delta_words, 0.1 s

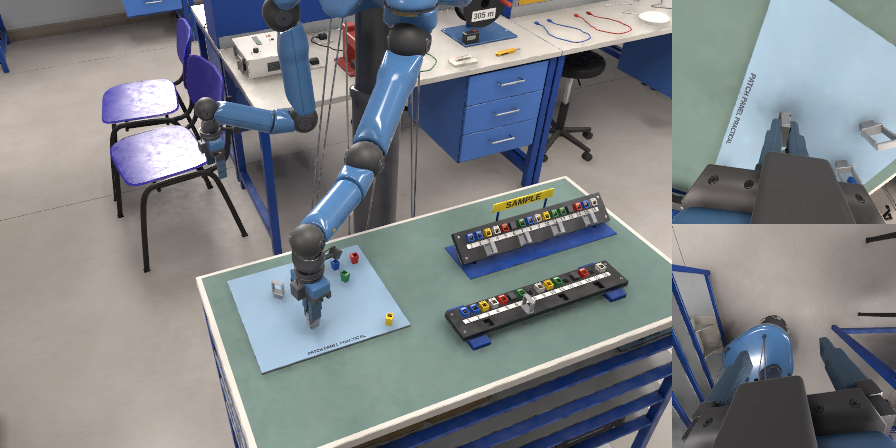R -439 1156 1779, 0 100 0, -52 0 86, 94. L -84 1084 1027, 0 100 0, -61 0 79, 11. Base. Camera 1148, -2 62 78, 100 3 0

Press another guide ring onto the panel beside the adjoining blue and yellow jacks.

R right 0 L right 28 up 5 near 8 ccw 5 close 11 B500500500
